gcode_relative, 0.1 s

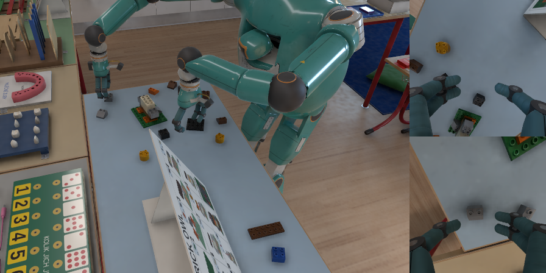R 550 -391 39, -1 1 -100, 56 83 0, 56, tips 0 -37 134, 12 36 136, -12 36 136. L 441 29 102, 0 0 -100, 96 27 0, 56, tips 0 37 135, 12 -36 136, -12 -36 136. Base. Camera 934 747 804, -46 -60 -65, -80 59 3

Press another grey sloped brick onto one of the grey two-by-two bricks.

T1 G91 G1 X-1.9 Y-0.6 Z-3.0 A0.0 B0.0 C0.0 S45.0
T2 G91 G1 X0.0 Y6.4 Z0.0 A0.0 B0.0 C1.0 S55.9
